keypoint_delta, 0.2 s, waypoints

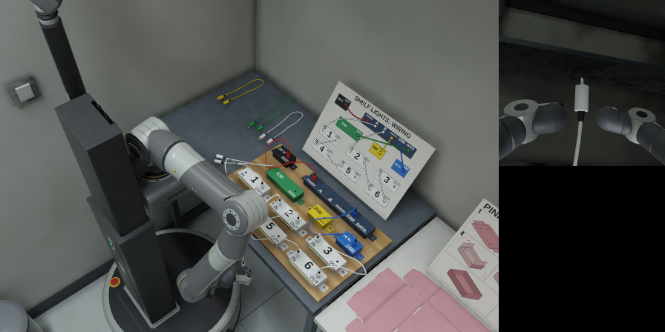R -37 1566 843, 54 61 58, -76 5 65, 25, tips 0 -25 158, 30 124 157, 0 23 160, -30 122 159. Base. Camera 2187, 0 76 64, 100 0 0

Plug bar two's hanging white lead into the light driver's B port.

R508506511504500497497501502t500500500i500500501m500500500r500504497 B500500500
